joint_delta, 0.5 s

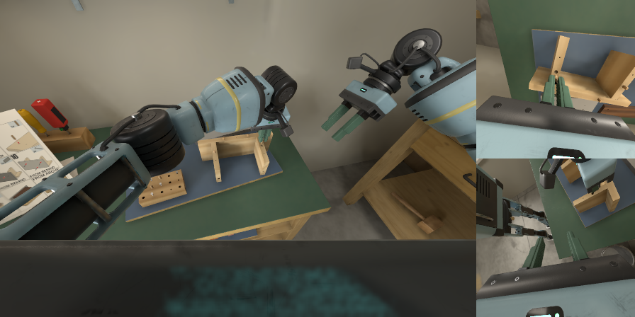R joints 76 48 -49 88 -69 103 -50, 450 -246 274, -24 56 -79, 97 11 -21, 45. L joints 89 -12 -79 49 64 -91 -109, 542 -86 162, 17 4 -98, -19 98 1, 6. Torso joints 512. Base. Head 0 50. Camera 97 0 583, 64 0 -77, 0 -100 0

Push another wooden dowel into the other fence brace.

L488502489515486505514494 B500500500
